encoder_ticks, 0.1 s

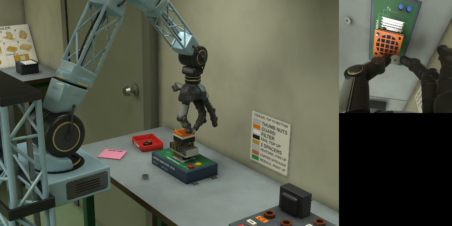R joints -2 26 7 110 -4 44 5, 665 78 183, 0 0 -100, 99 11 0, 18, tips 0 -22 175, 30 97 176, 0 19 177, -30 95 176. Torso joints 546. Camera -611 -1433 896, 58 75 -32, 79 -61 0
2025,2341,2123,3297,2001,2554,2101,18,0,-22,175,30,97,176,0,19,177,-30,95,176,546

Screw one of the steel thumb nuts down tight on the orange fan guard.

1974,2339,2061,3297,2038,2554,2324,3,0,-4,168,30,97,176,0,-7,165,-30,95,176,546
